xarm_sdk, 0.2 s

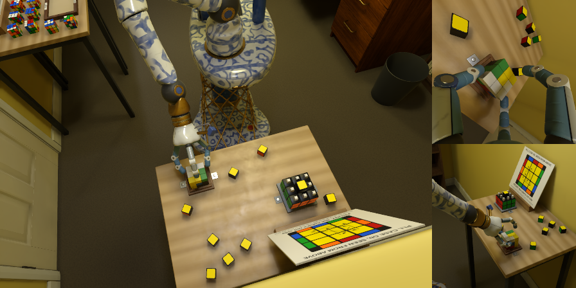R 552 -150 82, 72 12 -69, 48 -79 37, 77, tips 0 -47 146, 40 23 147, -40 24 147. Camera 899 -56 879, -47 -2 -88, 9 99 -7
arm.set_servo_cartesian([552.5, -149.7, 82.0, 151.8, -38.6, 49.9])
arm.set_gripper_position(459)
arm.move_thumb(0.0, -46.8, 146.4)
arm.move_index(39.6, 23.0, 146.6)
arm.move_middle(-40.0, 23.7, 146.7)

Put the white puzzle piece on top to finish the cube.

arm.set_servo_cartesian([548.7, -151.0, 90.7, 151.8, -38.6, 49.9])
arm.set_gripper_position(461)
arm.move_thumb(0.0, -46.7, 146.5)
arm.move_index(40.6, 23.0, 146.6)
arm.move_middle(-39.9, 23.9, 146.8)
